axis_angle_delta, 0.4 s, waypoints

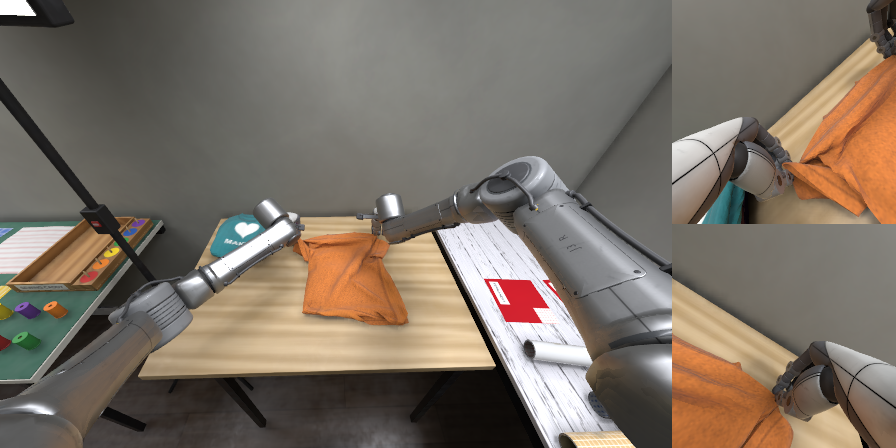R 821 -176 49, 2 -1 -100, 99 -14 2, 0, tips 19 52 131, 26 60 136, 6 55 134, -11 53 132. L 792 130 52, 2 -1 -100, -98 18 -2, 0, tips 18 -48 132, 25 -62 136, 7 -55 133, -11 -54 132. Base. Camera 143 -3 675, 76 -2 -65, -3 -100 0

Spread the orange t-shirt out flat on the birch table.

right position: 0.1 -1.4 -0.7; rotation: -0.66 -0.24 -0.71 0.2; gripper: 0.0; thumb: 0.1 1.2 -0.6; index: -0.3 -1.4 -0.6; middle: 0.0 -0.2 -0.2; ring: 0.0 0.0 0.0
left position: 0.2 0.9 -0.9; rotation: 0.96 0.00 0.27 0.1; thumb: 0.1 -1.4 -0.6; index: -0.3 1.5 -0.6; middle: 0.0 0.2 -0.1; ring: 0.0 -0.1 0.0
base: 0.0 0.0 0.0
